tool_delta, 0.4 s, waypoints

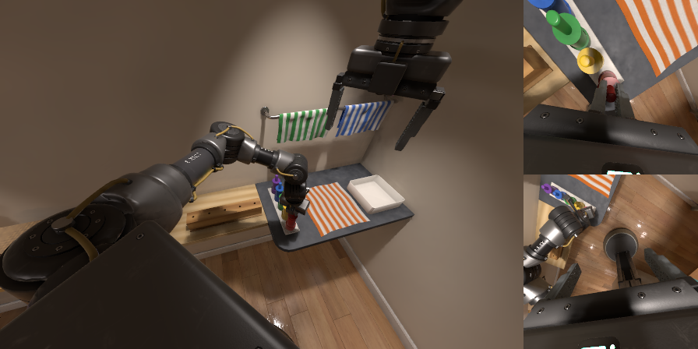R 183 161 281, 0 100 0, 82 0 -57, 110. L 141 649 442, 13 97 20, 85 -1 -53, 15. Base. Head 35 44. Camera 779, 0 69 72, 100 0 0

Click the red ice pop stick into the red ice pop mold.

R499500500 L499499506499500500485
